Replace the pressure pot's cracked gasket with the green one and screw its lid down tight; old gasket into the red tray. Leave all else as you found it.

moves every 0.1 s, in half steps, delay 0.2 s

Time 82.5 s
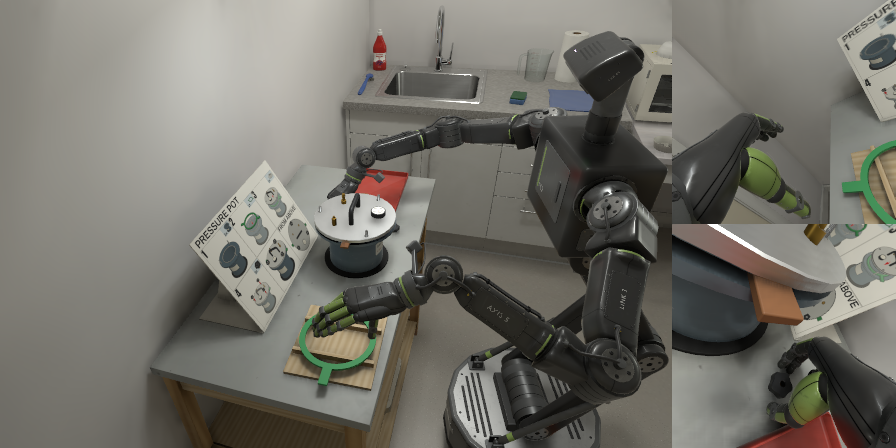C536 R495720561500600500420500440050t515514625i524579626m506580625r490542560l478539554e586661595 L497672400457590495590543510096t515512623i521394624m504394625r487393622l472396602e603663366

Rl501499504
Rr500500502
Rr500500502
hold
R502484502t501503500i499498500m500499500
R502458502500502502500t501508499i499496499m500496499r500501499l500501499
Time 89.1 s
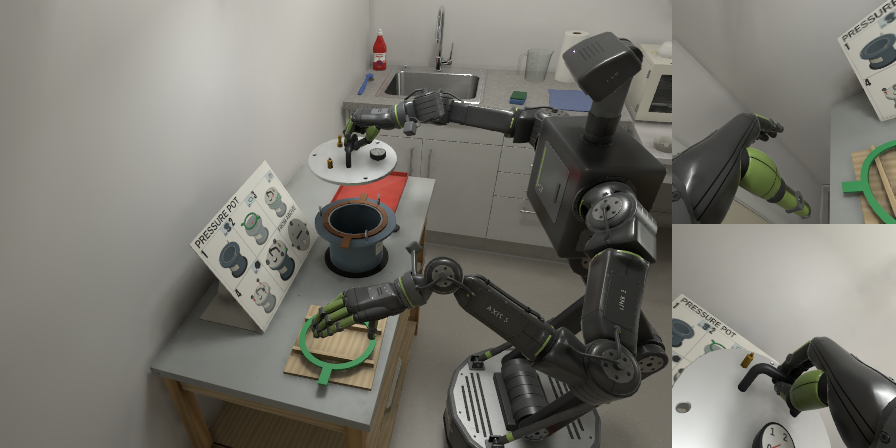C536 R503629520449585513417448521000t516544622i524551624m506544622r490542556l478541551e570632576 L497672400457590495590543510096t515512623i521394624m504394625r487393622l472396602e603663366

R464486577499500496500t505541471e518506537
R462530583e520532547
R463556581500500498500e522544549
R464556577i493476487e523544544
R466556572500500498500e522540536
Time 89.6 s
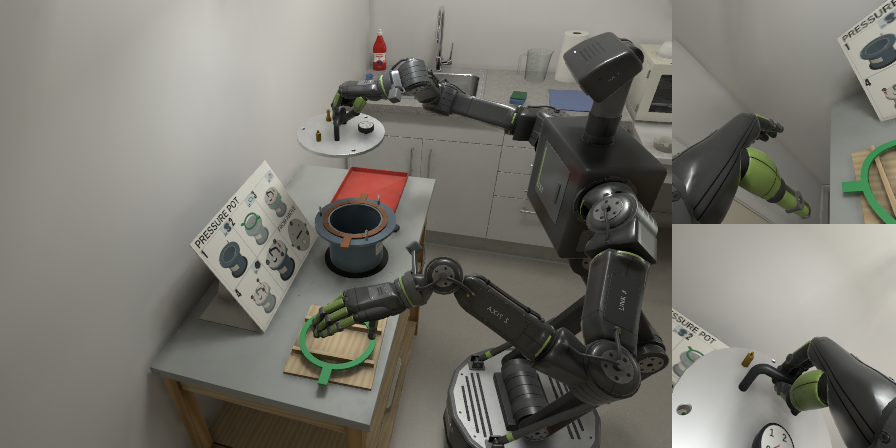C536 R495621534452587512416450521000t516544622i524551624m506544622r490543556l478542551e573629582 L497672400457590495590543510096t515512623i521394624m504394625r487393622l472396602e603663366

R468554572e523534534
R468556574e525532532
R466556574498500498500e519530523
R464556575e518528519
R466556572500500498500e515526513
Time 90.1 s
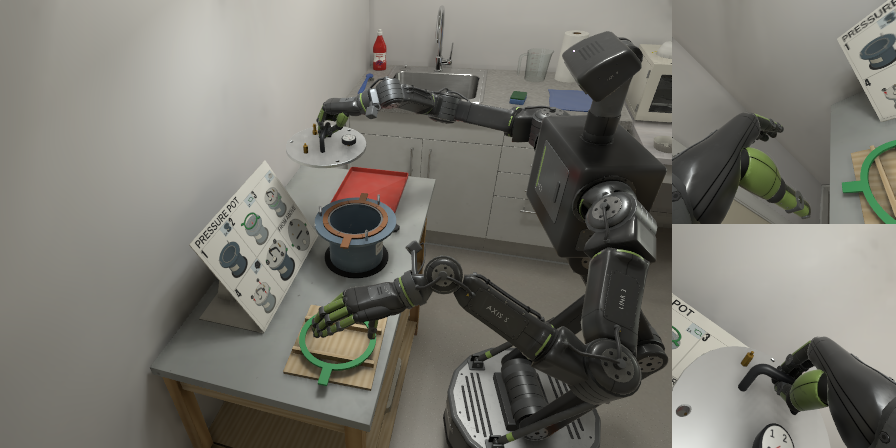C536 R484639555453588512415452521000t516544622i524551625m506544622r490543556l478542551e580640593 L497672400457590495590543510096t515512623i521394624m504394625r487393622l472396602e603663366

R466554572e510520508
R466556572e505518503
R466554572500500498500
R465554570
R466558566
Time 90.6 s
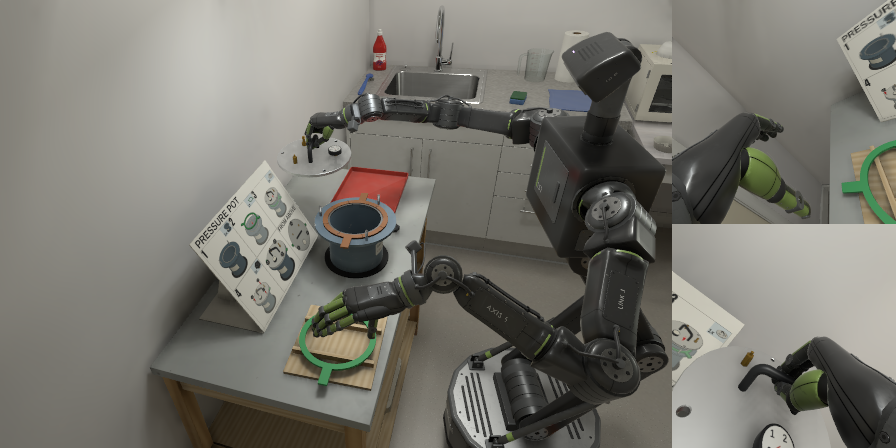C536 R473658576455589511414454522000t516544622i524551625m506544621r490543556l478542551e584647597 L497672400457590495590543510096t515512623i521394624m504394625r487393622l472396602e603663366

R470562561498498500500
R480570543498498498500
R489582525
R497592507500500500500
R503590495500500500500t504541472m498484488
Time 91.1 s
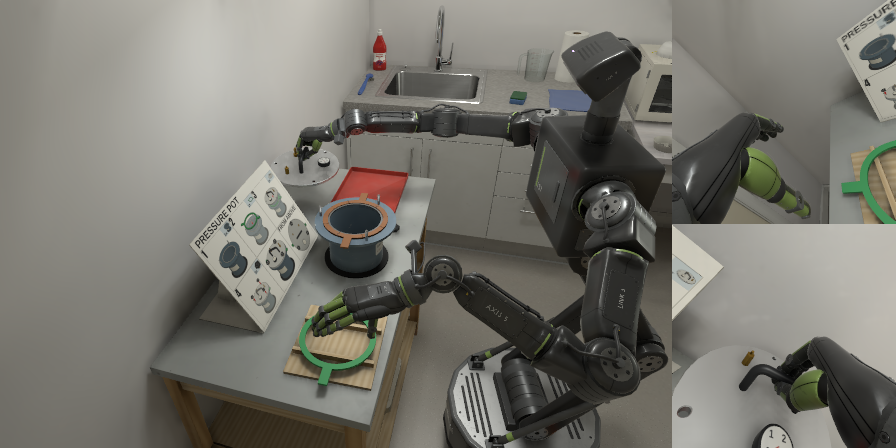C536 R463679594457590510413456522000t516544622i524551625m506544621r490543556l478542551e582653593 L497672400457590495590543510096t515512623i521394624m504394625r487393622l472396602e603663366

R504578491e488532472
R505564493500500500500e484522473
R507544494e487518476
R507526496e490514480
R507516494e488508482
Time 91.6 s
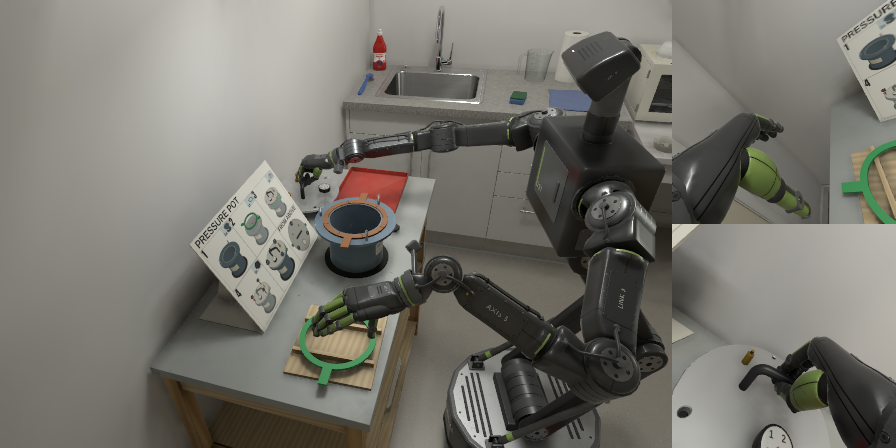C536 R462705596458590510413457522000t516544622i524550625m506544621r490543556l478542551e580663587 L497672400457590495590543510096t515512623i521394624m504394625r487393622l472396602e603663366

R505512497e489506484
R507506496e491504487
R507500496t504539473e493502493
Re493500495
hold
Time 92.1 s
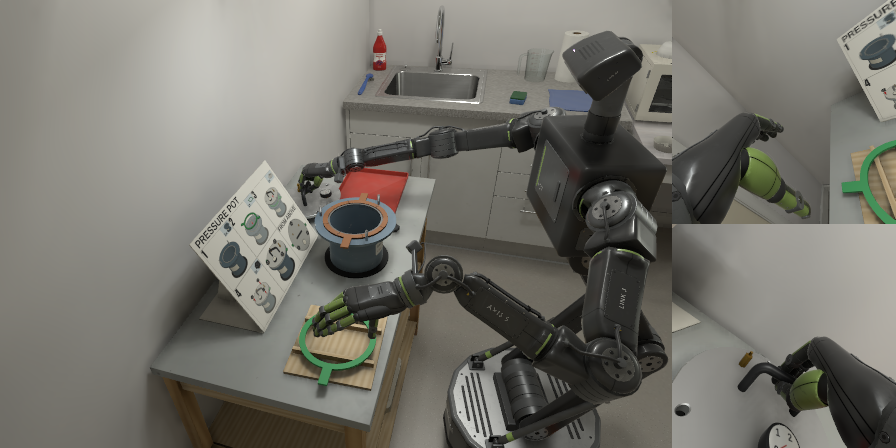C536 R462711596457590510413456522000t516545622i524551625m505543621r490543556l478542551e579665584 L498671400457590495590543510096t515512623i521394624m504394625r487393622l472396602e603662366

R506490499500500500500
Ri492476486
hold
hold
R508488498t503538474
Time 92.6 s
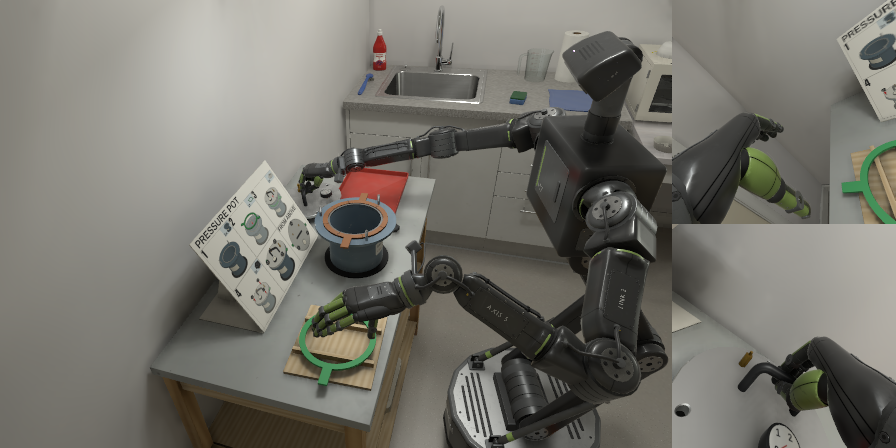C536 R462711595458590510413456522000t516546622i524550625m505543621r490543556l478542551e579665584 L497672400457590495590543510096t515512623i521394624m504394625r487393622l472396602e603663366

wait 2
Ri493477487
Rt502538473m497485489
Rt502537473
Rm497486489
Rt501536473
Ri494477486m496487490
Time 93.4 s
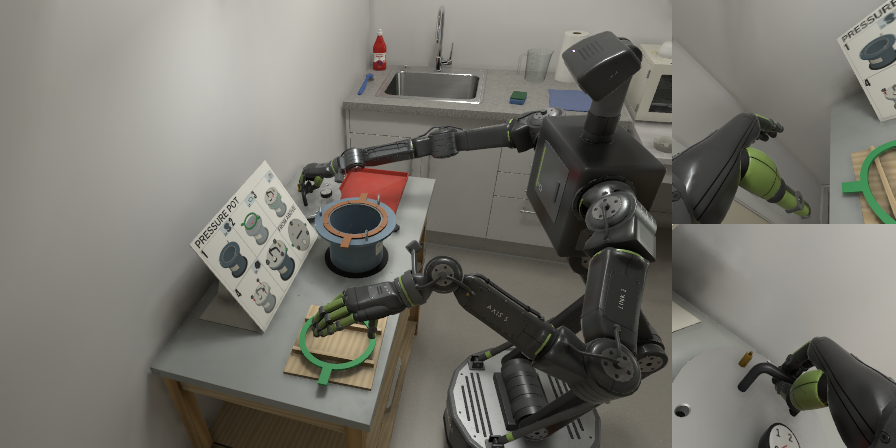C536 R462711596457590510413456522000t516545622i523550625m506543621r490543556l478542551e580666585 L497672400457590495590543510096t515512623i521394624m504394625r487393622l472396602e603663366

R505496497t499522486i498487494m496493495
Rt498501497i501501500m497501500
Rt497495499i501506502m497504502
Rt497493499i499509502m498507502
R506496499t498489501i500511502m499513503r500499501l500499501
Rt498478502i501519501m501527504r500499502
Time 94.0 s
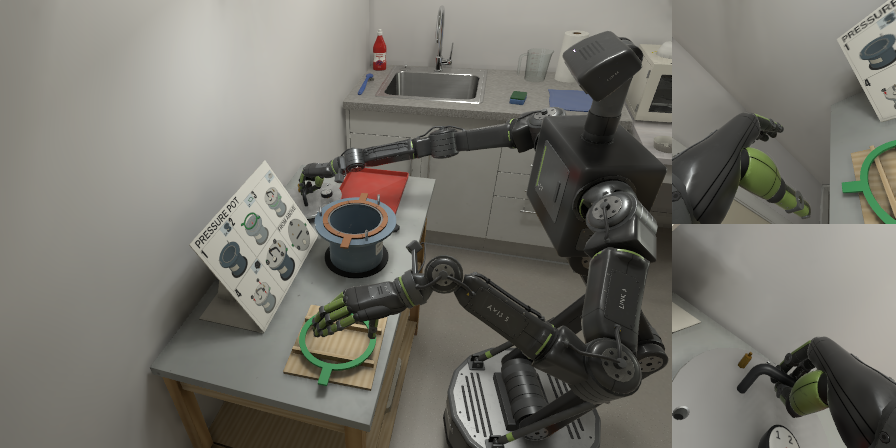C536 R462711595457590510413456522000t516542620i526553625m504544621r490543556l478542551e580666585 L497672400457590495590543510096t515512623i521394624m504394625r487393622l472396602e603663366

Rt499482502i500517500m499524503r500498506l501498505
Rt500488502i499511499m501516502r500499504l501499504
Ri498504499r500498507l501498504
Rt501499501m502501500r500499505l501498503
Rt501500501i499500500l501499503
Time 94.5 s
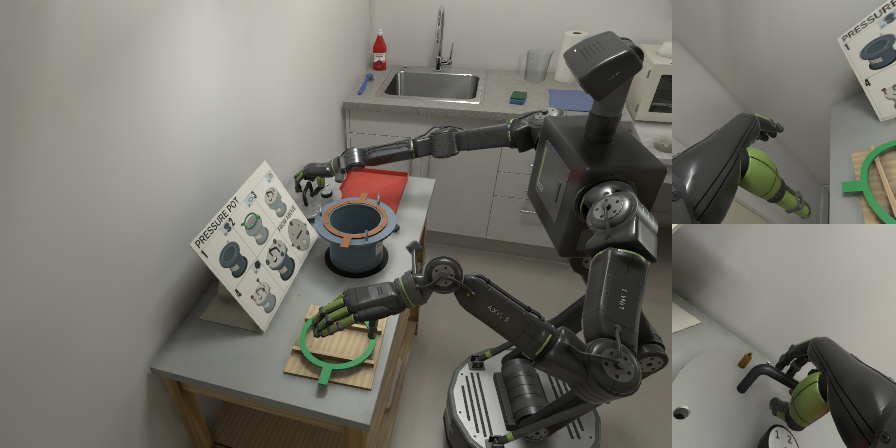C536 R462711595457590510413456522038t514520623i525573626m504573626r490541561l478539555e580665584 L497672400457590495590543510096t515512623i521394624m504394625r487393622l472396602e603663366

Rr500500502
Rt500501501
Rl500501501
hold
Ri499499500m501499500
Rl500500501
R504498499
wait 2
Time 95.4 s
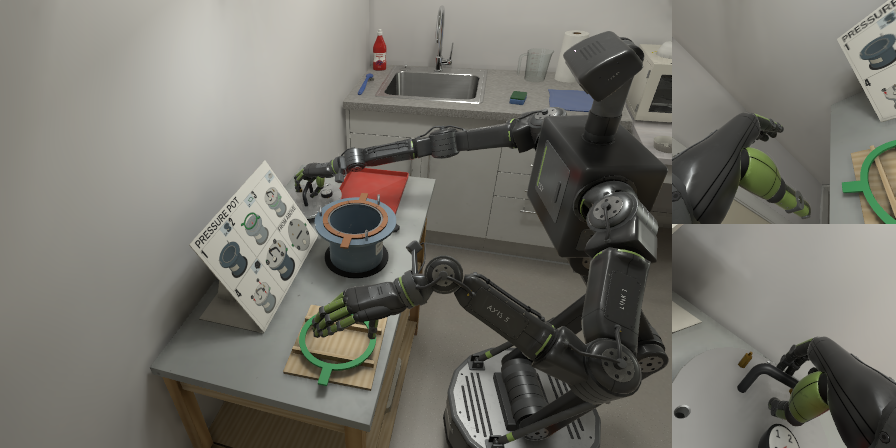C536 R462711595457590510413456522036t514521624i523572626m506572626r490540566l478539560e580666584 L497672400457590495590543510096t515512623i521394624m504394625r487393622l472396602e603663366

R512472498t501501500
R520448496
R525432495
R524432495
R516456497
R506484499
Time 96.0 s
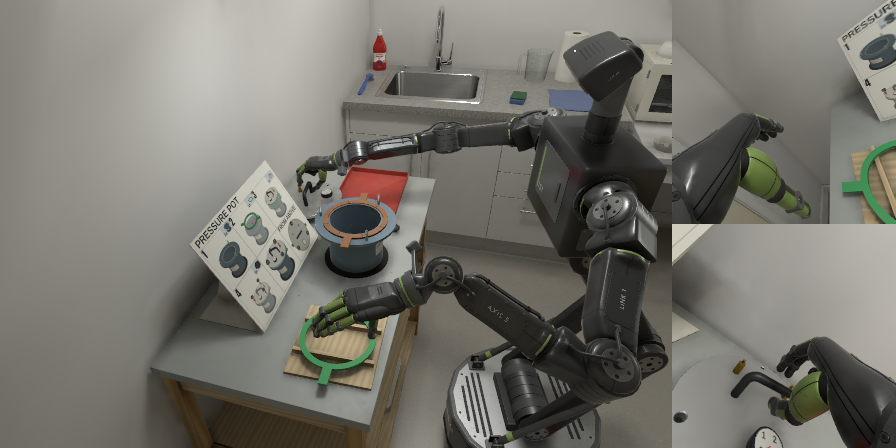C536 R465702594457590510413456522036t515521624i523572626m506572626r490540566l478539560e584664591 L497672400457590495590543510096t515512623i521394624m504394625r487393622l472396602e603663366

hold
hold
hold
R504498499
Lm500501500
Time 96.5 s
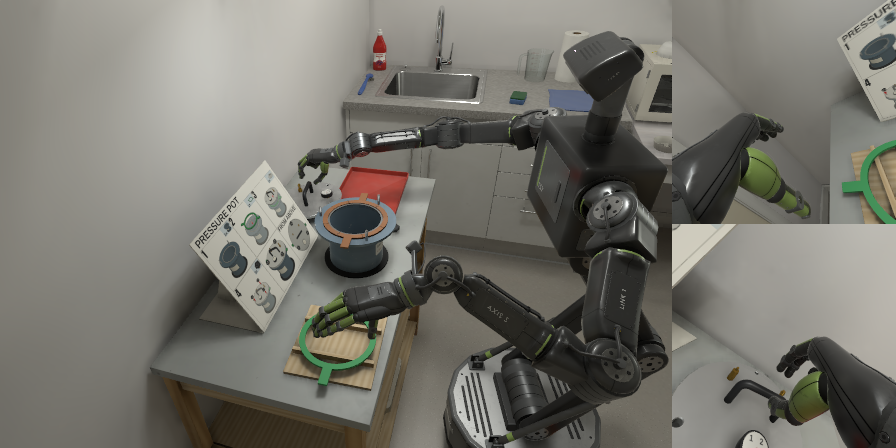C536 R467697594457590510413456522035t515522624i523572626m506572626r490540566l478539560e585662594 L497672400457590495590543510096t515512623i521394624m504394625r487393622l472396602e603663366

Li498500500m500515500r500508501l500501501
Li496500500m500547485r500538496l502520507
Li495500500m501556465r502563471l505552499
Lm502543453r502555450l507563472
Li498500500m502519463r502528451l505543452
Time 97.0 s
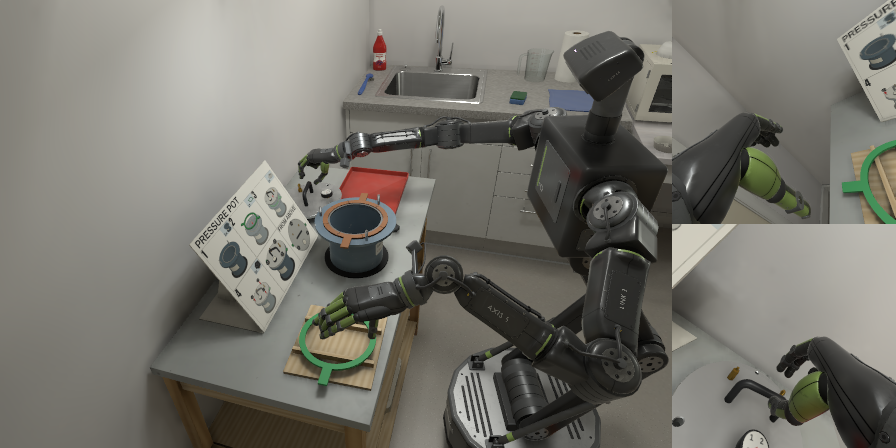C536 R467697594457590510413456522035t515522624i523572626m506572626r490540566l478539560e585662594 L497672400457590495590543510087t515512623i518395624m504426619r487417621l473407607e603663366

Lr501506472
Ll500500481
Lr500499497
Rt500499500i500502500m500500499 Lr500500498l501500498
Rt500492502i499510502m499491495
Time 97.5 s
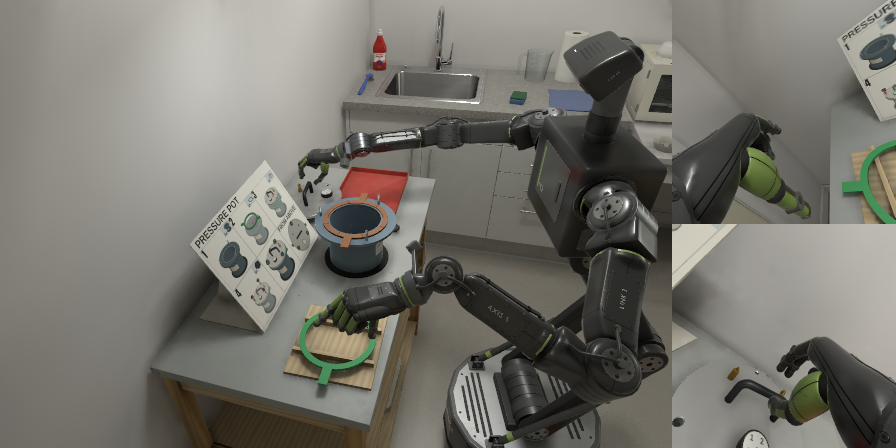C536 R467697594457590510413456522035t515522624i523572626m506572626r490540566l478539560e585662594 L497672400457590495590543510072t515512623i516395624m506457575r490460568l478461561e603663366

Rt500480502i496522501m499480479 Lr500500499
Rt500472500i494528499m499473461
Rt500474497i494523496m500481456
Ri498513497m500492472
Ri497505498m501499488
Rm501500496
